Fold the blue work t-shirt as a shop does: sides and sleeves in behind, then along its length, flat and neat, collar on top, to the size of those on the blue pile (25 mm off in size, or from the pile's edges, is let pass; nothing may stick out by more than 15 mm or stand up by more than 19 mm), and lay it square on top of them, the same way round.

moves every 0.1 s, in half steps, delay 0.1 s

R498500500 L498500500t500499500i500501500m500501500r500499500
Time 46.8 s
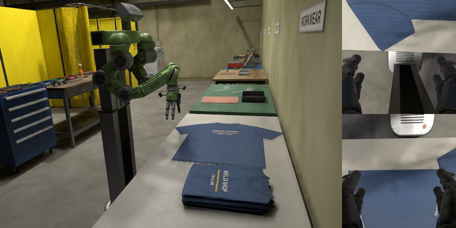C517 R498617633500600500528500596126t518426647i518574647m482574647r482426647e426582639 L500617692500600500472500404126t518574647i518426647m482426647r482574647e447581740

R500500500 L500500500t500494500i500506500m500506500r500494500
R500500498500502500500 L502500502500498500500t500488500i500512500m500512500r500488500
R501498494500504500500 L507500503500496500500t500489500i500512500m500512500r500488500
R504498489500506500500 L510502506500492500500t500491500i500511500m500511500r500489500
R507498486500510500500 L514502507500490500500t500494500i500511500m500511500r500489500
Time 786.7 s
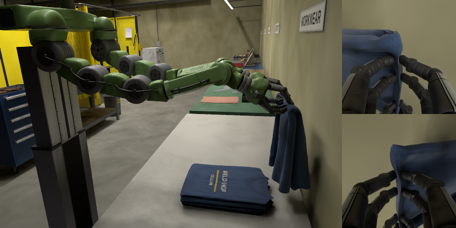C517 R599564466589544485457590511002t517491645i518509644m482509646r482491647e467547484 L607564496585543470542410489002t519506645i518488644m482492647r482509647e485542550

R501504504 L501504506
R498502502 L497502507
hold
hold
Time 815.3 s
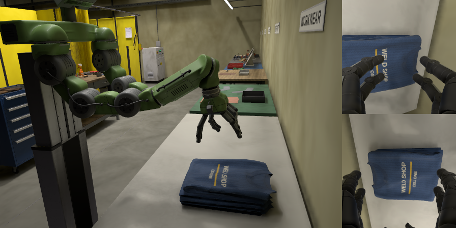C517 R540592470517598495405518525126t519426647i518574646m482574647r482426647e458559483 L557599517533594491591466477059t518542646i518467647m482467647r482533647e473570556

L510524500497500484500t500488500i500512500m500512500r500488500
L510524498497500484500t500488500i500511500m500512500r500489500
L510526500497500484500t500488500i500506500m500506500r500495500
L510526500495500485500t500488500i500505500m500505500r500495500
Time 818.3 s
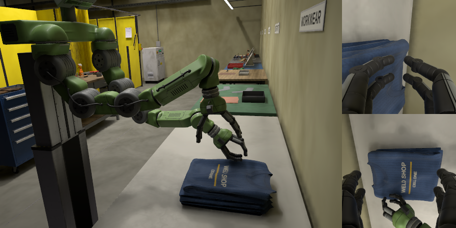C517 R540592470517598495405518525126t519426647i518574646m482574647r482426647e458559483 L574633514574565481563424484015t518516647i518484646m482484647r482516647e459592563

L498504502
L498506500
L496510501
L496510501
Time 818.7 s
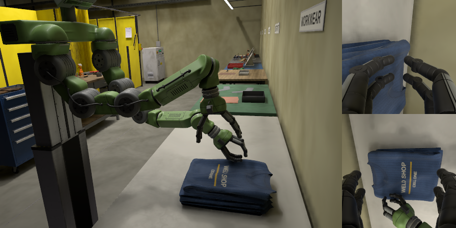C517 R540592470517598495405518524126t519426647i518574646m482574647r482426647e458559483 L574634514574565481563424484015t518516647i518484646m482484647r482516647e460592563

L496510501
L498508500
L498510500500500498500
L498510502
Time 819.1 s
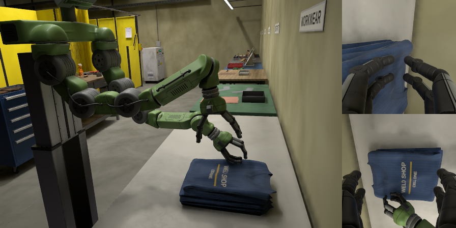C517 R540592470517598495405518524126t519426647i518574646m482574647r482426647e458559483 L574636514574565481563424484015t518516647i518484646m482484647r482516647e460592563

L498510502
L498508500
L498510500
L498510500
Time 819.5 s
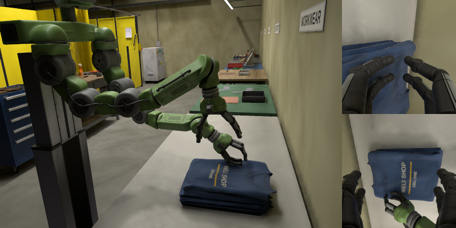C517 R540592470517598495405518524126t519426647i518574646m482574647r482426647e458559483 L574639514574564481562423484015t518516647i518484646m482484647r482516647e459592563

L498510502
L498508502498500500500
L498506500
L498506500
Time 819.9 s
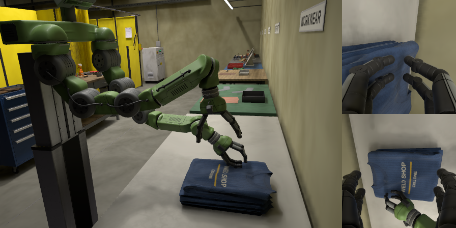C517 R540592470517598495405518525126t519426647i518574646m482574647r482426647e458559483 L574641514574564481562423484015t518516647i518485646m482484647r482516647e460592563

hold
Li500498501
hold
hold
Li500497501
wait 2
L498498502
L498496502
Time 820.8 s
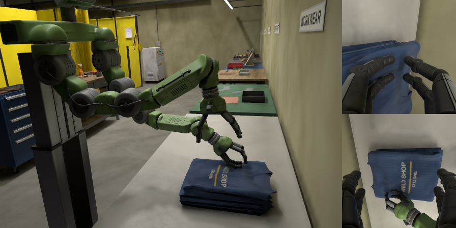C517 R540592470517598495405518525126t519426647i518574646m482574647r482426647e458559483 L574642514574564481562423484014t518516647i518485646m482484647r482516647e460592563

L498492500i500496502
L496488501
L498482500i500497501
L498480500
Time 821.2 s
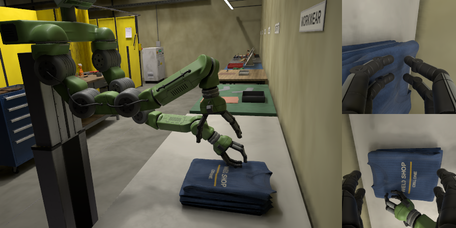C517 R540592470517598495405518524126t519426647i518574646m482574647r482426647e458559483 L574640514574564481562423484017t518516647i518483648m482484647r482516647e460592563

L498478500
L498480500i500501499
L498478502i500502499
L498480502
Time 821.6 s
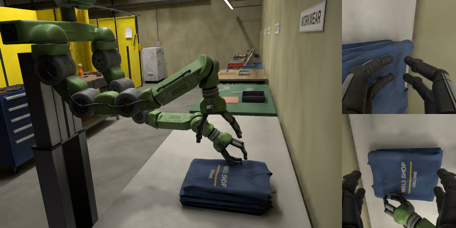C517 R540592470517598495405518525126t519426647i518574646m482574647r482426647e458559483 L574636514574564481562423484017t518516647i518482647m482484647r482516647e459592563

L498484500
L498486500502500500500
L498488500
L498492500
